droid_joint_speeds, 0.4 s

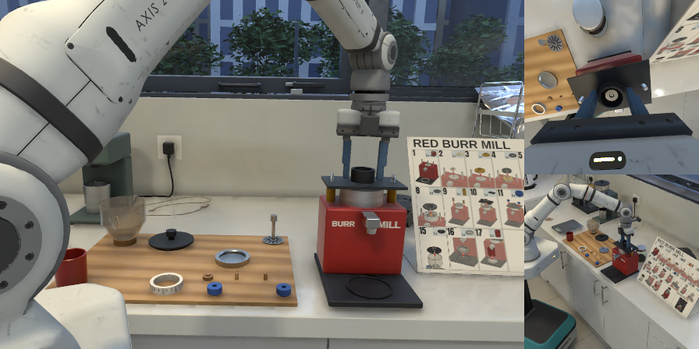R joints -26 39 77 1 65 -32, 623 282 1008, -1 1 -100, 85 -53 -1, 53. Torso joints 496. Base. Camera 154 -308 1158, 39 90 -21, 92 -39 2

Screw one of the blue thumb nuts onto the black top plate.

[0.00, -0.07, -0.07, 0.00, 0.14, -0.02, 0.66, 0.000, 0.000, 0.000, 0.000]
